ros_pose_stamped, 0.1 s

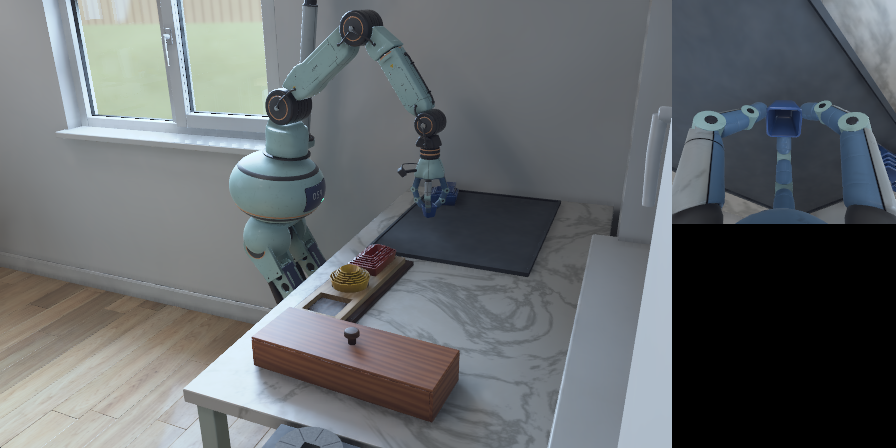R 487 -74 79, 1 -1 -100, -21 98 -1, 39, tips 0 -29 146, 24 15 146, -22 12 145. Base. Camera 993 -1750 700, -41 84 -36, 90 43 -4
pose: {position: {x: 0.4869, y: -0.0737, z: 0.0789}, orientation: {x: -0.106, y: 0.994, z: -0.004, w: 0.003}}
gripper: {position: 0.0386}
thumb: {thumb_x: 0.0000, thumb_y: -0.0288, thumb_z: 0.1458}
index: {index_x: 0.0241, index_y: 0.0147, index_z: 0.1461}
middle: {middle_x: -0.0215, middle_y: 0.0123, middle_z: 0.1450}
base: {forward: 0.0000, left: 0.0000, turn_left: 0.000}

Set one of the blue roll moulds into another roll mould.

pose: {position: {x: 0.4810, y: -0.0207, z: 0.0918}, orientation: {x: -0.055, y: 0.998, z: -0.004, w: 0.002}}
gripper: {position: 0.0236}
thumb: {thumb_x: 0.0000, thumb_y: -0.0196, thumb_z: 0.1428}
index: {index_x: 0.0122, index_y: 0.0050, index_z: 0.1403}
middle: {middle_x: -0.0136, middle_y: 0.0088, middle_z: 0.1419}
base: {forward: 0.0000, left: 0.0001, turn_left: 0.000}
